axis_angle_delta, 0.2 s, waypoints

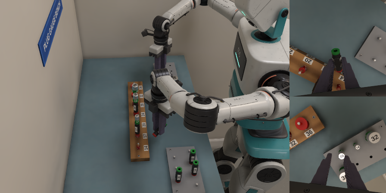R 442 -257 79, -2 2 -100, -52 -86 -1, 33. L 432 126 69, 0 1 -100, -72 69 0, 21. Base. Camera 416 1013 991, 6 -76 -65, -100 -8 0

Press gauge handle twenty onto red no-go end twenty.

right position: 0.0 0.0 0.0
left position: 0.3 -0.5 0.4; rotation: -0.28 0.19 0.94 9.6; gripper: 0.9
